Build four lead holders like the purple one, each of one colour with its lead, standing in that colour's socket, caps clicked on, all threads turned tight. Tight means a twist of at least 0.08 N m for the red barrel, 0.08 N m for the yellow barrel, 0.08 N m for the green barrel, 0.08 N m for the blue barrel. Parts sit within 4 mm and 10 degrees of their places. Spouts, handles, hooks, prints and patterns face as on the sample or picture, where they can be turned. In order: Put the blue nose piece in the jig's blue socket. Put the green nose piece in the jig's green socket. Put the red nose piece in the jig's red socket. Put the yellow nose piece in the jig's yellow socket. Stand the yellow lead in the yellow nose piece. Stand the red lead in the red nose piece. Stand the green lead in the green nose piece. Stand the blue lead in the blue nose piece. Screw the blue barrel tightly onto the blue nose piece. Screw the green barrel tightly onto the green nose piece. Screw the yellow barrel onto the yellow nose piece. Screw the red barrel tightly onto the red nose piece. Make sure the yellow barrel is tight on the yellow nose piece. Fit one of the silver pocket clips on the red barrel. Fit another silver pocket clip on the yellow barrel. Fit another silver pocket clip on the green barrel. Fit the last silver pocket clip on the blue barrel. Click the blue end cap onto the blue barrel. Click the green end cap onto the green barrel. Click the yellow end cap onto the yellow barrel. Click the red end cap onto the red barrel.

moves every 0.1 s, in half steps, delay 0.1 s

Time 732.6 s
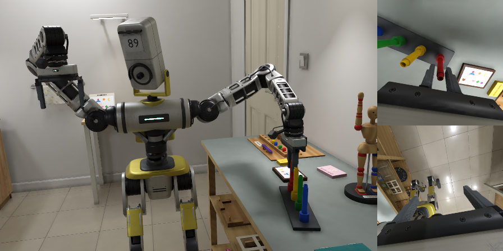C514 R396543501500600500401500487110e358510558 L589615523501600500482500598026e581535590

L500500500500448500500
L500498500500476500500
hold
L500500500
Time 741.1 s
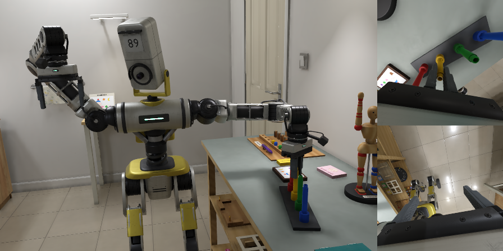C514 R396543501500600500401500487110e358510558 L587615506500600500421500438015e590572577

hold
hold
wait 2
L500500503500500500511
hold
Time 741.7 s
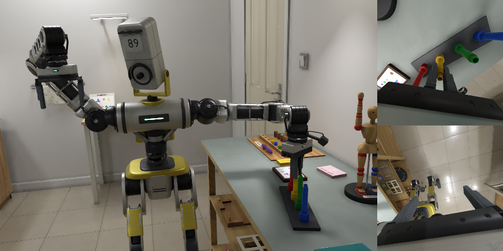C514 R396543501500600500401500487110e358510558 L587615506500600500421500438015e590573577

L500500500
hold
hold
hold
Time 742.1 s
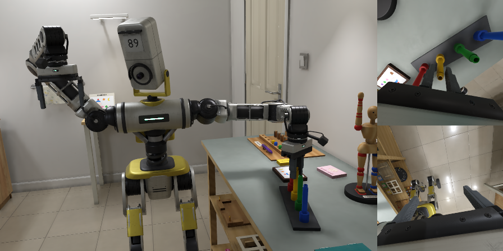C514 R396543501500600500401500487110e358510558 L587615506500600500421500438026e590572577

L500482500
L500462500
L500452500
L501452502
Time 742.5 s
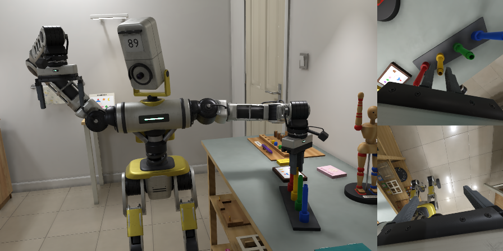C514 R396543501500600500401500487110e358510558 L587610506500600500421500438026e590573576

L504466507500494500500
L508484519500488500500
L518494544500486500500
L526496567500484500500e487384591
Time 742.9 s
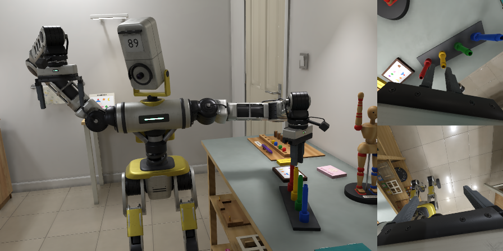C514 R396543501500600500401500487110e358510558 L589604509500600500425500434026e590572577

L532496583500482500500e469380595
L538498593500480500500e458404591
L541500598500478500500
L539500598500478500500
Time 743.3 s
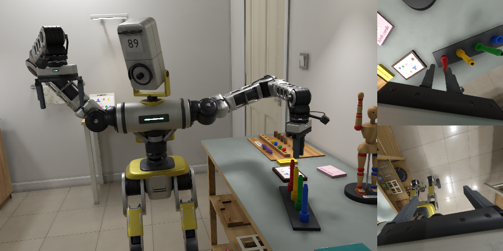C514 R396543501500600500401500487110e358510558 L596603528501600500435501424026e584548596

L539498598500476500500
L540498596501476502503
L541500598501476502500
L539500598500476500500
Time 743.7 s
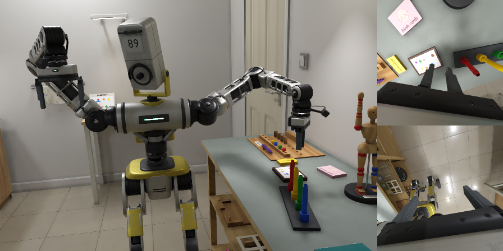C514 R396543501500600500401500487110e358510558 L605603549500600500449500414029e574539612

L539498598502476499500
L540498596502476499500
L538500593500476500500
L537500589500476500500
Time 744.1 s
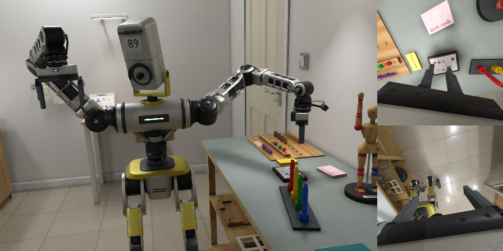C514 R396543501500600500401500487110e358510558 L613603570500600500466500406029e565536621

L531500573502482499500
L522500552503488500500
L510500528503492500500
L503500510
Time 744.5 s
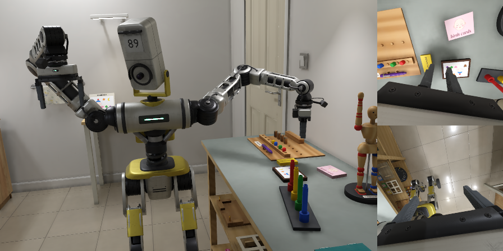C514 R396543501500600500401500487110e358510558 L619603584500600500478500402029e561537626

hold
hold
B498500500
B489500500
B474500500
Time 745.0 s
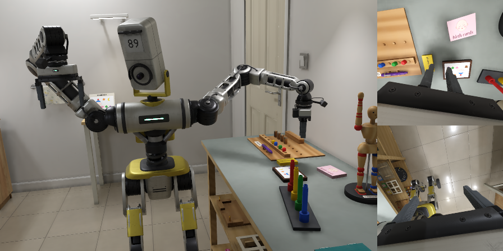C514 R396543501500600500401500487110e358510558 L619603585500600501479501402029e561537626

B459500500
B449500500
B444500500
B444500500
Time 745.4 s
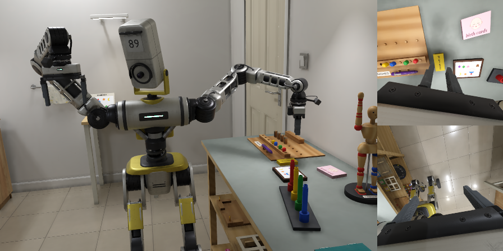C514 R394543517500600500401500487110e356510574 L617603600500600501479501402029e559537641

B449500500
B460500500
B474500500
L502500496500500500500 B490500500
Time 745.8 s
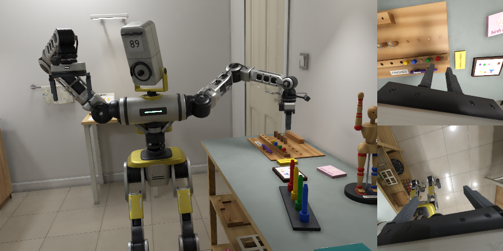C514 R391543540500600499401500487110e353510596 L614603623500600500479500402029e556537663

hold
hold
hold
hold
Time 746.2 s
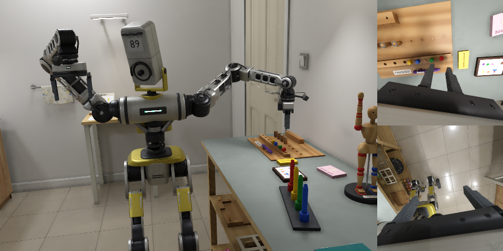C514 R391543541500600500401500487110e352510598 L614603625500600500479500402029e556537666

hold
hold
L501500523500494500500
L504500549500488500500
